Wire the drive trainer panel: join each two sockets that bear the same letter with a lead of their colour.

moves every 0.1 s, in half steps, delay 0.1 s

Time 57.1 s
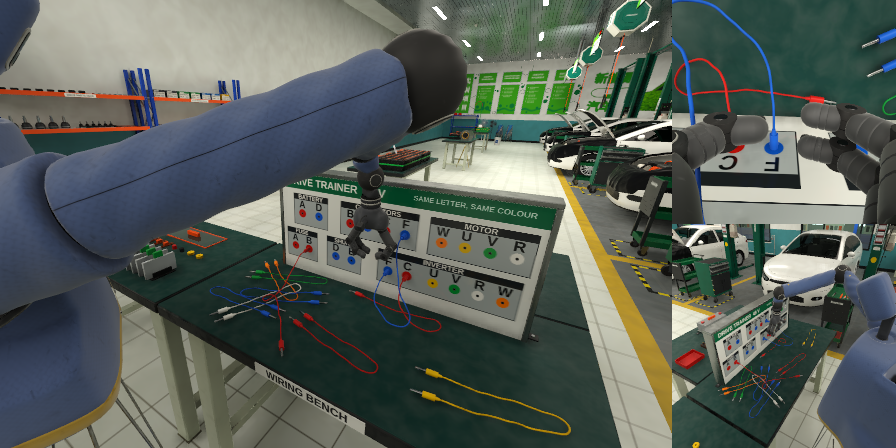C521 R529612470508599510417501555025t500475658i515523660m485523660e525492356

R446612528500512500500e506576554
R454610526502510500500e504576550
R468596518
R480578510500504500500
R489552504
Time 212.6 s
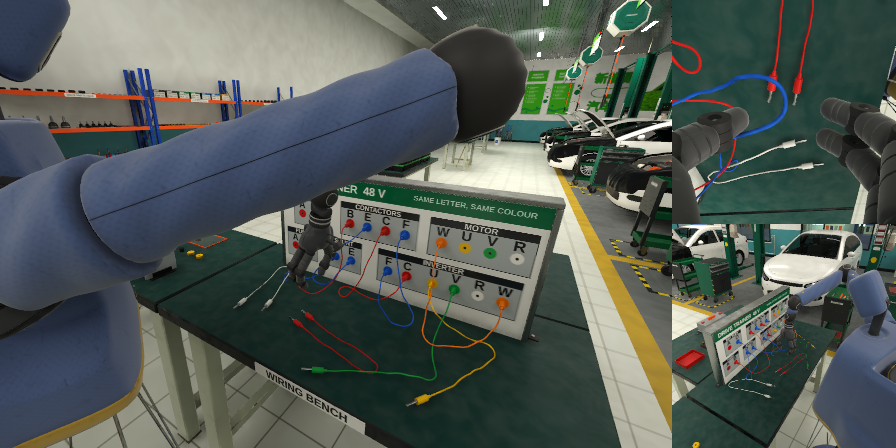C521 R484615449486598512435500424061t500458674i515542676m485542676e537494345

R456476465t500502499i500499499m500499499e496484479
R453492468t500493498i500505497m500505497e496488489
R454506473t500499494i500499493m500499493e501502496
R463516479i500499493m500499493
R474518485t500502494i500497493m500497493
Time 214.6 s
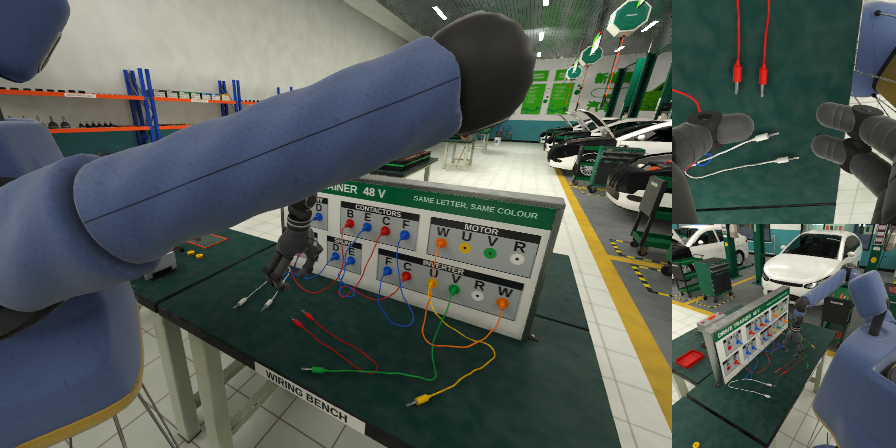C521 R471614439486598512435500424051t500463661i515536662m485536662e536491341

hold
hold
hold
hold
hold
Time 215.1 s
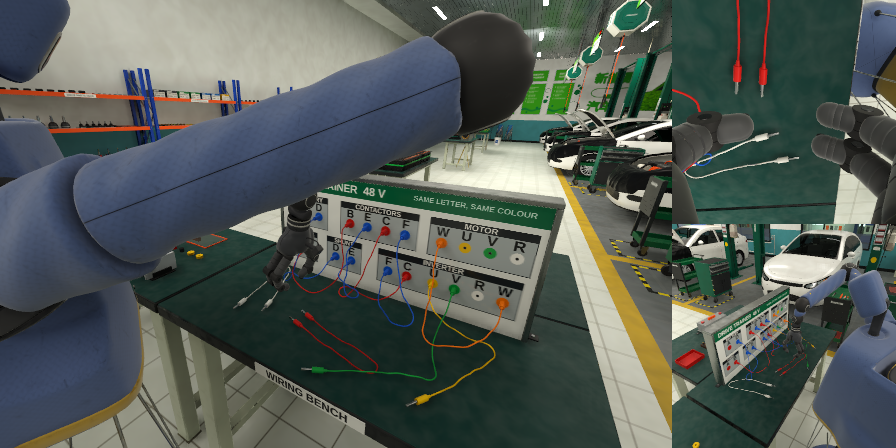C521 R471614439486598512435500424051t500463661i515536662m485536662e536491341

R495506503t500501499i500499500m500499500
R495518507t500506498i500496499m500496499
R495538513t500502499i500499500m500499500
R496556520t500507497i500494498m500495498
R499570524t500500499i500499498m500499498e509548538
R503574527t500502499i500498498m500498498
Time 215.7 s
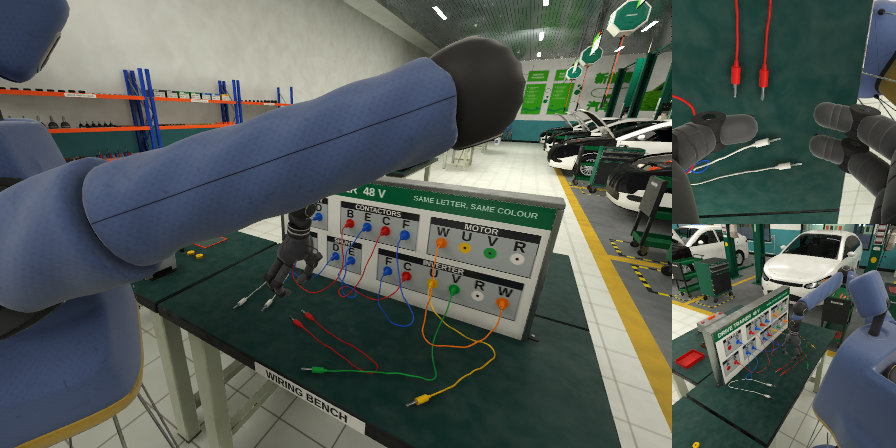C521 R471622441486598512435500424044t500467659i515533662m485533662e537497347

R506574532t500502500i500499499m500499499
R512572533t500506499i500495499m500495499
R520562534t500503500i500495500m500495500e502544531
R524552535t500501500i500498500m500498500e501536525
R528540532t500507497i500494498m500494498
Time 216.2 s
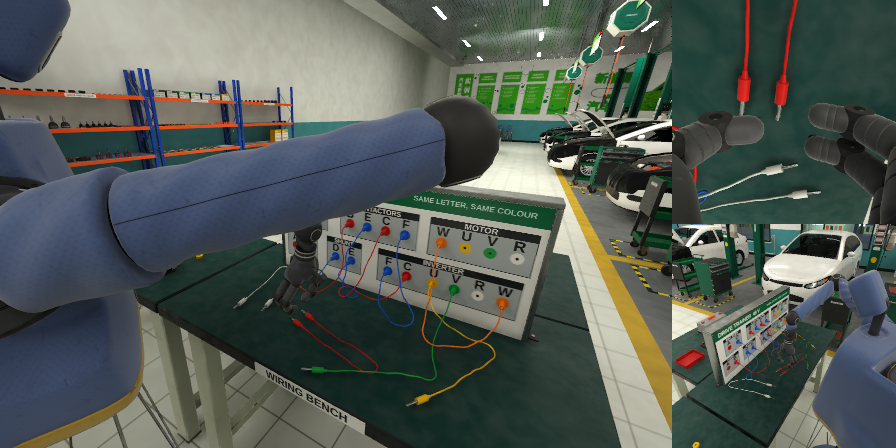C521 R475644451486598511435499424033t500472658i515527660m485527660e539512359

R527530528t500502501i500496501m500496501
R524520523t500502501i500496501m500496501
R519512516t500499500i500499500m500499500
R512508511t500507497i500494497m500494497
R505504505t500500499i500499500m500498500
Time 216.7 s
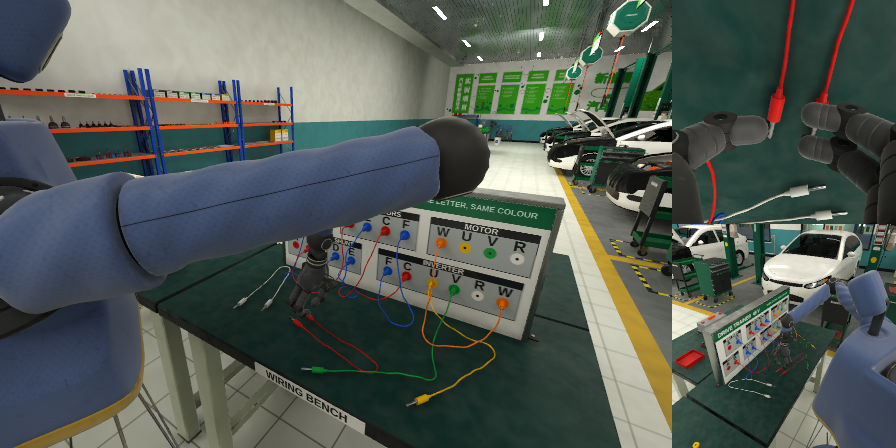C521 R482650457486598512435499424025t500475658i515523660m485523660e539517361

R501500504t500503499i500496499m500496499
R500498502t500497503i500502502m500502502
Rt500498502
hold
R498500502
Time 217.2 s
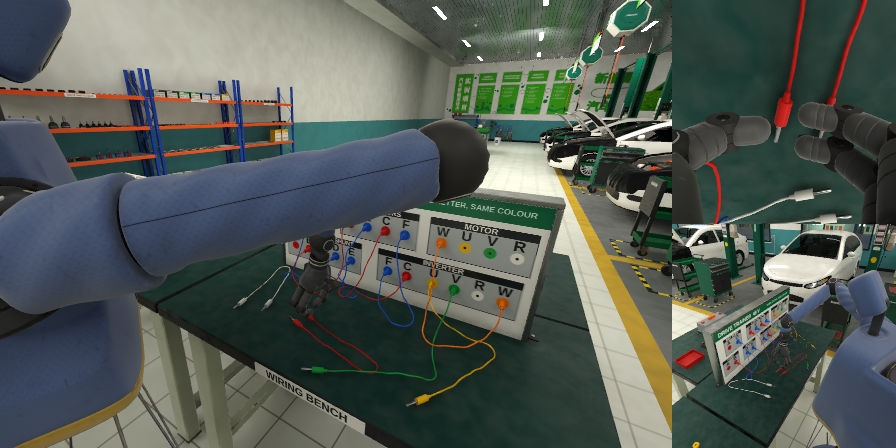C521 R483651458486598512435500424023t500476658i515521660m485521660e539517361

R496506501i500501500m500501500
R494516501
R494524501
R496528501500502498500
R496526501
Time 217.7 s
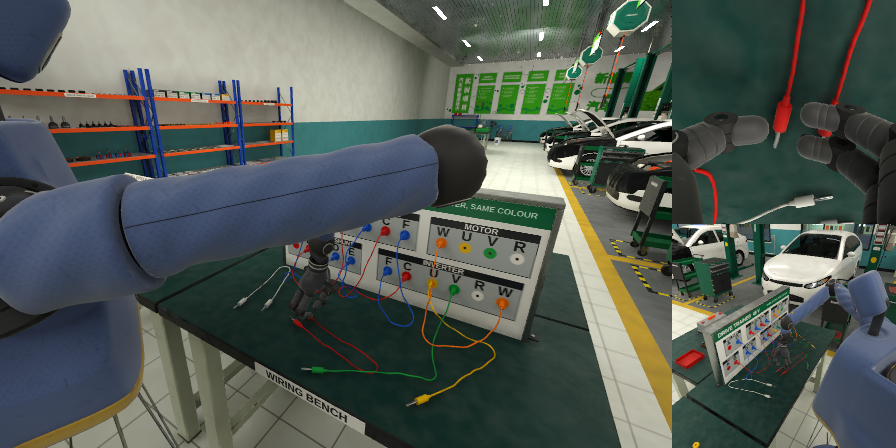C521 R482655458486598512435500424024t500476658i515522660m485522660e539520362

R498520502e498514510
R505514507
R511508514t500505500i500496500m500496500
R509506514i500495500m500495500
R506504509t500505500i500495500m500495500
